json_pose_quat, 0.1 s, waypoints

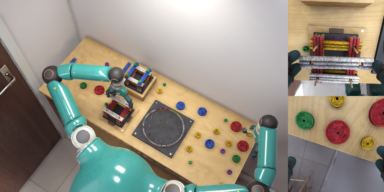R 550 -420 85, 1 0 -100, 92 40 1, 126, tips 0 -74 145, 12 72 146, -12 73 146. L 383 247 122, -1 0 -100, 1 -100 0, 115, tips 0 67 146, 12 -65 147, -12 -65 147. Base. Camera -199 -310 1612, 39 27 -88, 54 -84 -2
{"right": {"position": [0.550, -0.420, 0.085], "rotation": [0.003, 0.549, 0.836, 0.003], "gripper": 0.126, "thumb": [0.000, -0.074, 0.145], "index": [0.012, 0.072, 0.146], "middle": [-0.012, 0.073, 0.146]}, "left": {"position": [0.383, 0.247, 0.122], "rotation": [0.002, -1.000, -0.004, 0.005], "gripper": 0.115, "thumb": [0.000, 0.067, 0.146], "index": [0.012, -0.065, 0.147], "middle": [-0.012, -0.065, 0.147]}, "base": [0.000, 0.000, 0.000]}

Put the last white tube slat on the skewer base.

{"right": {"position": [0.549, -0.420, 0.085], "thumb": [0.000, -0.075, 0.144]}, "left": {"position": [0.395, 0.250, 0.118], "rotation": [0.001, -1.000, -0.004, 0.004], "gripper": 0.101, "thumb": [0.000, 0.059, 0.148], "index": [0.012, -0.057, 0.148], "middle": [-0.012, -0.059, 0.148]}, "base": [0.000, -0.001, 0.000]}
